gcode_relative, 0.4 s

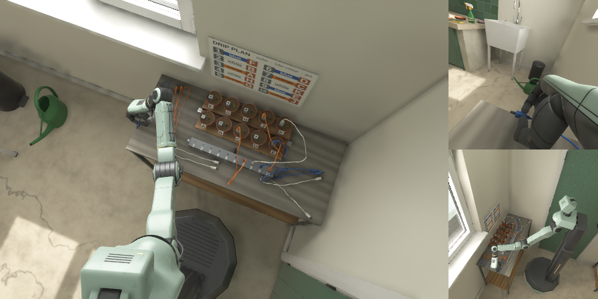R 535 432 42, -37 -1 -93, -2 100 0, 1, tips 22 40 128, 25 67 131, 8 53 76, -13 51 68. Base. Camera 231 -148 1519, 22 10 -97, 38 -92 0

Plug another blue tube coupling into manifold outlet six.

G91 G1 X6.0 Y-2.1 Z12.1 A1.0 B1.5 C-2.0 S0.5
